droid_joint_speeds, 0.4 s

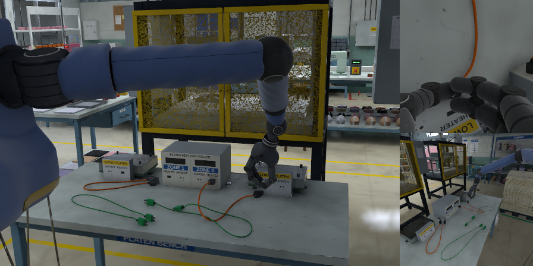R joints 101 66 -128 82 -45 23 40, 791 -617 84, 20 33 -92, 28 88 38, 0, tips 0 -27 170, 15 -12 158, -15 -12 158. Torso joints 825. Base. Camera -832 -931 700, 92 31 -24, 31 -95 -3

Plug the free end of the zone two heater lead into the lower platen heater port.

[-0.11, -0.45, 0.12, -0.03, -0.65, -0.77, 0.58, 1.00, 0.000, 0.000, 0.000, 0.000, 0.000, 0.000, 0.000, 0.000, 0.000, 0.006, 0.000, 0.000, 0.000]
